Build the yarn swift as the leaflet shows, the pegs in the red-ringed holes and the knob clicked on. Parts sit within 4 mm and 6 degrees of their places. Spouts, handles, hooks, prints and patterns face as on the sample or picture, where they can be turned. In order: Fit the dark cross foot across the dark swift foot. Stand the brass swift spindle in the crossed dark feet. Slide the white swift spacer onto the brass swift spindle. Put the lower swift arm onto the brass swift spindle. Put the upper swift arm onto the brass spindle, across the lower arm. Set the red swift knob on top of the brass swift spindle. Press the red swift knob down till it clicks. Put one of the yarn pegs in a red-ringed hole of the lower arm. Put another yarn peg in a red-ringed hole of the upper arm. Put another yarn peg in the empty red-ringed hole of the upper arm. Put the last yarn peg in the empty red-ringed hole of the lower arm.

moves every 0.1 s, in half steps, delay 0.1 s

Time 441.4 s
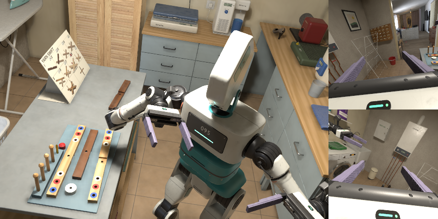C538 R530680435525507404408472474128e475734524 L591686369406507467467509594128e681748420

B553497435
B556496431
B555496432
R500500503 B551497436
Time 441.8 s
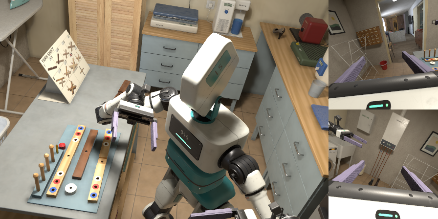C538 R497680434505507400404472493128e461734533 L542686357401507487487509599128e644748391

B545498444
B536498455
R503500500 B524499468
L506498501 B512500484
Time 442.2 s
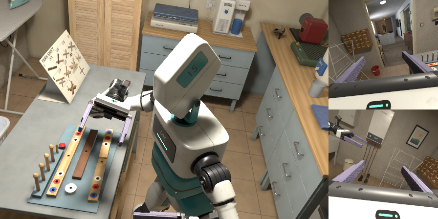C538 R471680439490507401404473508128e451734543 L503686356400507503503509600128e606748371

R507498500 B503500491
B499500484
B499500468
R497500502 B500500453
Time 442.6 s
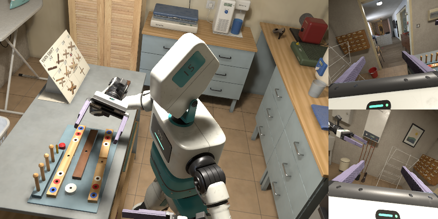C538 R468680443485507401405472513128e451734547 L496686358401507508508509599128e597748368

L497500502 B500500441
B500500434
B500500433
R498500501 B501500436
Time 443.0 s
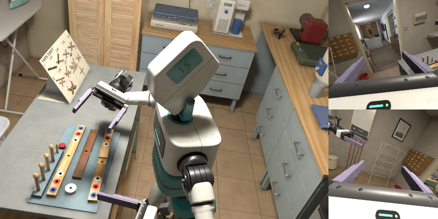C538 R461680458469507405408472528128e463734565 L476686370403507523524509597128e576748363

B501500442
R500500500 B500500453
R502500499 B500500467
L503500498 B500500483
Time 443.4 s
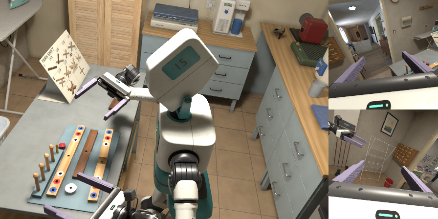C538 R456680478452507413415473545128e477734581 L454686388409507541542510590128e553748362

hold
R500500497 L502500496
hold
L500500500
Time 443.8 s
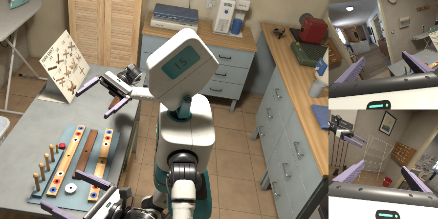C538 R456680479450507413416472546128e480734583 L453686389410507543543510590128e549748363

hold
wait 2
R499504498
R496514495507498500500
R494534489516498498500e498486507
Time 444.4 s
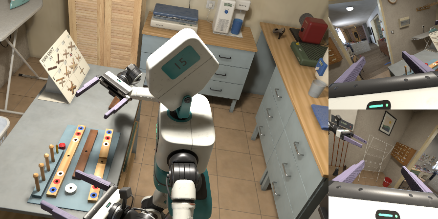C538 R456681479450507413416472546128e480734583 L453686389410507543543510590128e549748363

R489556486525496496500e499478516
R484580485534494495500e500474520
R478600491540492493500e502468523
R475618504546492491500e505462526
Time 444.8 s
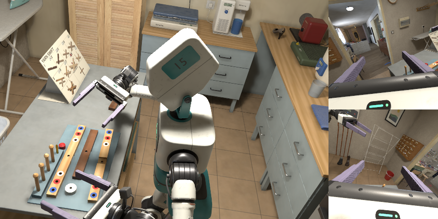C538 R454692476454524415414467538128e480730586 L453686389410507543543510590128e549748363

R473630517550492487500e507458532
R472636536552492483500e507454530
R471638559550492480500e513454530
R473634577548494477500e517454537
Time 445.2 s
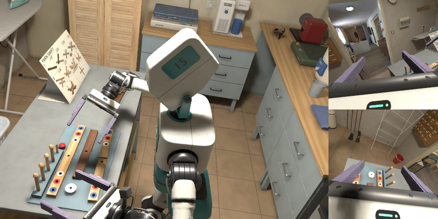C538 R448721479463557427408465519128e481721592 L453686389410507543543510590128e549748363

R478622591542496476500e519454533
R482608600539498476500e519460528
R488592604534500475500e520462530
R492578600526500475500e520468527
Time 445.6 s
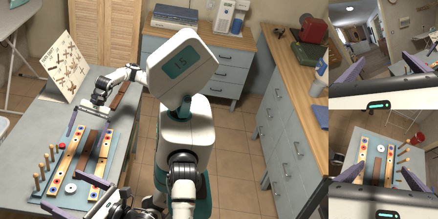C538 R443748499478583449403478506128e486712600 L453686389410507543543510590128e549748363

R496562592519502478500e522472523 Le501498502
R501548582514504482500e519478518
R502536566511504484500e518482517
R501524549506502488500e513486510
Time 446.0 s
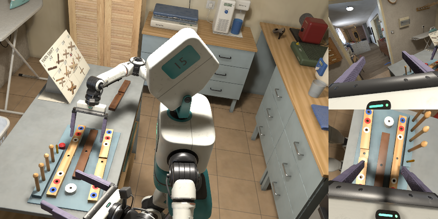C538 R442762519493592463400494505128e491706605 L453686389410507543543510590128e549748363

R500514530504502492500e508492507
R500504513
hold
hold
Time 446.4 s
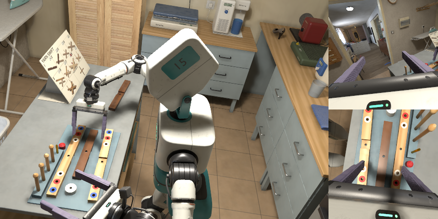C538 R442766527498594465400500506128e493704607 L453686389410507543543510590128e549748363

hold
hold
hold
R502510499500500500460
R503522500500498500460
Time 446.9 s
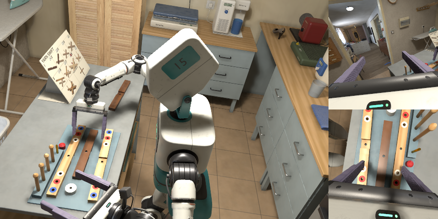C538 R442766526498594466400500506128e493704607 L453686389410507543543510590128e549748363

R501534502500498500460
R501538502
R500532500
R500520500501500502460
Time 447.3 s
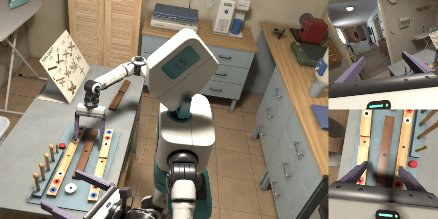C538 R443773527498594466400500505098e493707607 L453686389410507543543510590128e549748363

R500510500501500502468
hold
hold
hold
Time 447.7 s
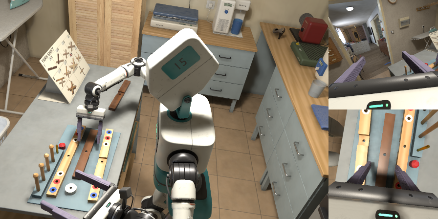C538 R443775527498594466400499505073e492708607 L453686389410507543543510590128e549748363

hold
hold
R500510497
R499524496
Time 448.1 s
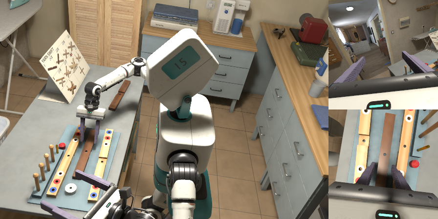C538 R443775527498594466400499505056e492708607 L453686389410507543543510590128e549748363

R501532494
R500530493
R500524493
R499518496
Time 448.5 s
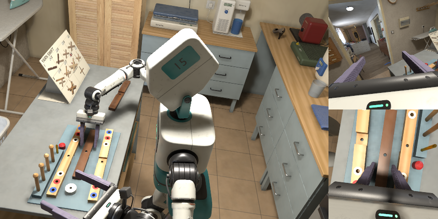C538 R443782525498594466400499505056e492711606 L453686389410507543543510590128e549748363

R499510498
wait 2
R500500500500500500460
R500500500499500498460
R500500500499500498460
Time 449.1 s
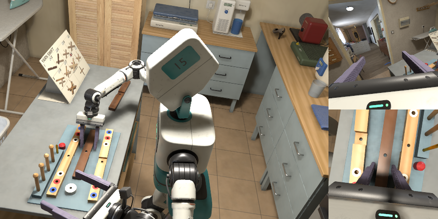C538 R443784525498594466400499505056e491712606 L453686389410507543543510590128e549748363

hold
hold
R500500500501500502461
hold
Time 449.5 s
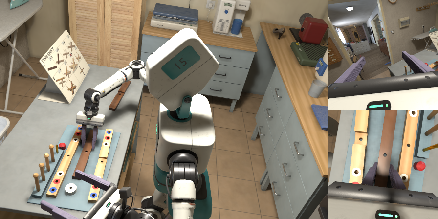C538 R443784525498594466400500505039e491712606 L453686389410507543543510590128e549748363

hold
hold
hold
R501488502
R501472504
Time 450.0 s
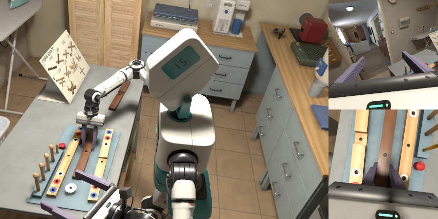C538 R443784525498594466400500505039e491712606 L453686389410507543543510590128e549748363

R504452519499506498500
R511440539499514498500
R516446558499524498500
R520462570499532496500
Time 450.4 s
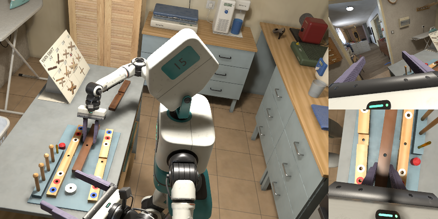C538 R444775529496594466401500511039e495708609 L453686389410507543543510590128e549748363

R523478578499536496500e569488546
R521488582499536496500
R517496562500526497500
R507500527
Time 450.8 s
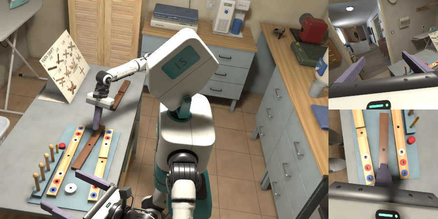C538 R448768546490594467407502536000e510706619 L453686389410507543543510590128e549748363

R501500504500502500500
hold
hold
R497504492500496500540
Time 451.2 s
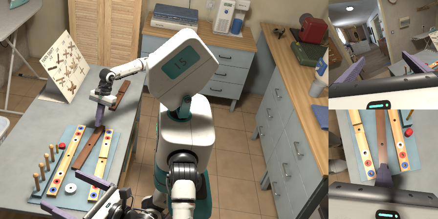C538 R449768550488594468409503541000e514706621 L453686389410507543543509590128e549748363

R495510484501492502540
R493518470501486502540
R491524462501478502540
R490524463501478502531
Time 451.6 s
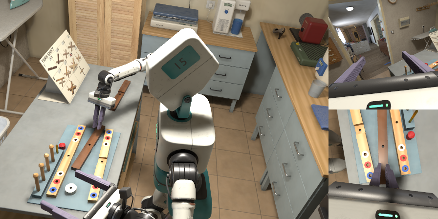C538 R448770546489594467406502535026e510707619 L453686389410507543543510590128e549748363

R489518468500482503500
R493514478500488503500
R495508486501494502500
R498504494
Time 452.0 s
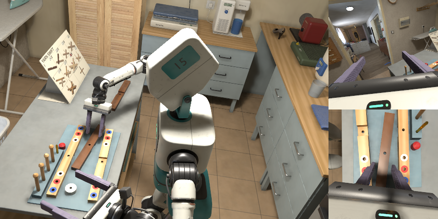C538 R446775539493594466402500522057e503708616 L453686389410507543543510590128e549748363

hold
hold
hold
R499512496
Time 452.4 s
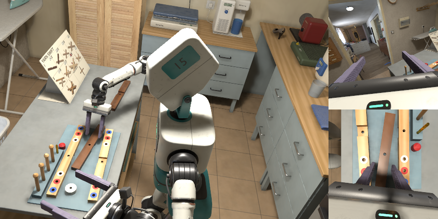C538 R446775538493594467402500521057e503708615 L453686389410507543543510590128e549748363

R498524494
R498530494
R498530494
R500524493
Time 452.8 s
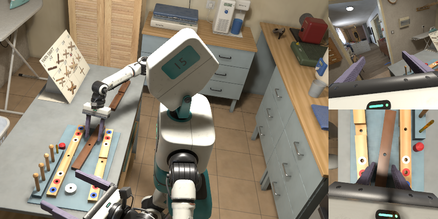C538 R446780537493594467402500521057e502710614 L453686389410507543543510590128e549748363

R498518494
R499510498
hold
hold
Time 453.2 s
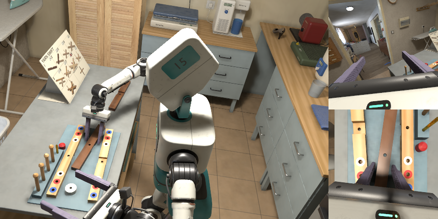C538 R446784536493594467402500521057e501711614 L453686389410507543543510590128e549748363

R500500500498500501460
R500500500498500501460
R500498500500500500460
hold
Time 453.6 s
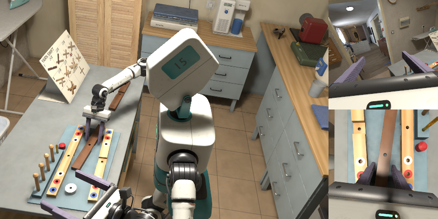C538 R446784536492594466402500521057e501712614 L453686389410507543543510590128e549748363

hold
R500500500500500500461
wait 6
R500488500
R502474503
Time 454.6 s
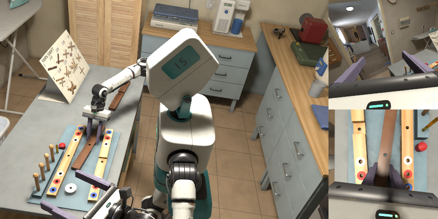C538 R446784536493594467402500521039e501711614 L453686389410507543543510590128e549748363

R506454518500506500500
R509442536499514498500
R515448556498524497500
R518462571498532497500
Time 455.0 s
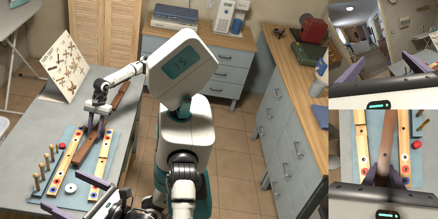C538 R447775540491594467404500526039e505709617 L453686389410507543543510590128e549748363

R520476577499534498500
R521484579500534497500
R522492580499536496500
R521496582498536497500
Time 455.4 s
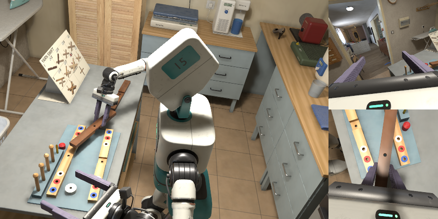C538 R451769557485594469413502550039e521708624 L453686389410507543543510590128e549748363

R522500583498534497500
R522502583498534497500
R521502582498536497500
R521500582499536498500
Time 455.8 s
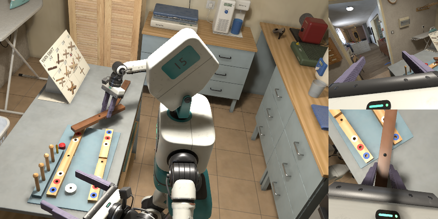C538 R456769575479594472430505571039e538708628 L453686389410507543543510590128e549748363

R524500582499534498500
R524502582497534500500e560510497 Le500500500
R521502582497536500500
R521500582497536500500
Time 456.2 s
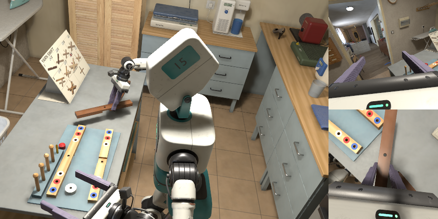C538 R461769594473594477452508587039e552709628 L453686389410507543543510590128e549748363

R522502583498534497500
R522502583499534498500
R522500583497536500500
R522500583497536500500e536508491
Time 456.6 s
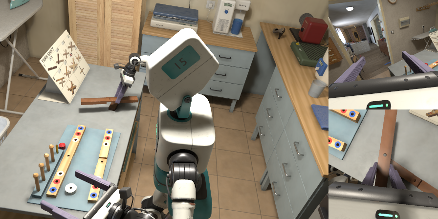C538 R466769612469594483477510597039e562710626 L453686389410507543543510590128e549748363

R524504582497536500500e531508492
R522508583498534501500e528506491
R522510580498532501500
R521514574498526501500
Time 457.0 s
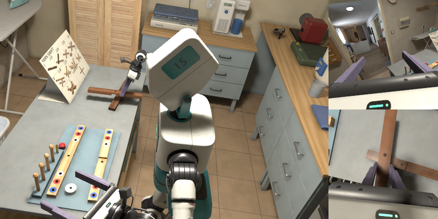C538 R472770630465593490505513599039e569711624 L453686389410507543543510590128e549748363

R517520560500516500500
R512524543500508500500
R506522525
R502518509
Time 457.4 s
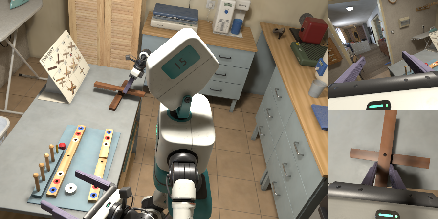C538 R475775644464593493518514597039e571711624 L453686389410507543543510590128e549748363

R500510500
hold
hold
hold
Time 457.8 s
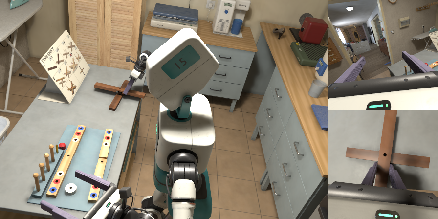C538 R476778645464593494518514597039e571711624 L453686389410507543543510590128e549748363

R500504500
R497512500501500502500
R497514500
R500512500
R501506504
